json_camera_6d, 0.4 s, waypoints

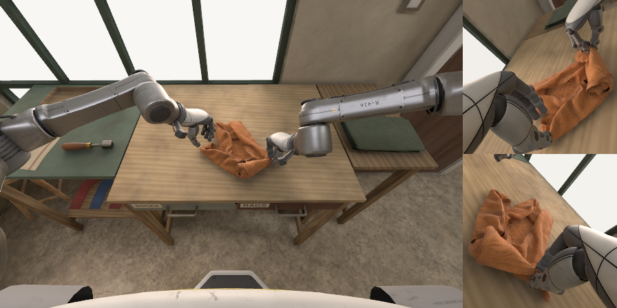R 150 18 718, -1 60 80, -42 -72 54, 0, tips 17 42 136, 19 58 136, 8 56 137, -11 51 132. L -98 -47 678, -1 61 80, -71 56 -43, 27, tips 15 -29 134, 25 -73 135, 6 -72 135, -12 -73 132. Base. Head 0 53. Camera 1453, 0 -60 -80
{"right": {"position": [0.150, 0.018, 0.718], "rotation": [-0.907, 0.334, -0.258, -0.422, -0.725, 0.544], "gripper": 0.000, "thumb": [0.017, 0.042, 0.136], "index": [0.019, 0.058, 0.136], "middle": [0.008, 0.056, 0.137], "ring": [-0.011, 0.051, 0.132]}, "left": {"position": [-0.098, -0.047, 0.678], "rotation": [0.703, 0.568, -0.428, -0.711, 0.557, -0.430], "gripper": 0.027, "thumb": [0.015, -0.029, 0.134], "index": [0.025, -0.073, 0.135], "middle": [0.006, -0.072, 0.135], "ring": [-0.012, -0.073, 0.132]}, "base": [0.000, 0.000, 0.000], "head": [0.001, 0.920]}

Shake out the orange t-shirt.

{"right": {"position": [0.150, 0.018, 0.719], "rotation": [-0.907, 0.333, -0.259, -0.422, -0.725, 0.544], "gripper": 0.000, "thumb": [0.022, 0.077, 0.119], "index": [0.021, 0.040, 0.129], "middle": [0.006, 0.043, 0.130], "ring": [-0.011, 0.051, 0.132]}, "left": {"position": [-0.054, -0.031, 0.715], "rotation": [0.802, 0.475, -0.361, -0.597, 0.642, -0.482], "gripper": 0.024, "thumb": [0.015, -0.029, 0.134], "index": [0.025, -0.071, 0.136], "middle": [0.006, -0.071, 0.135], "ring": [-0.012, -0.072, 0.132]}, "base": [0.001, 0.000, 0.000], "head": [0.001, 0.919]}
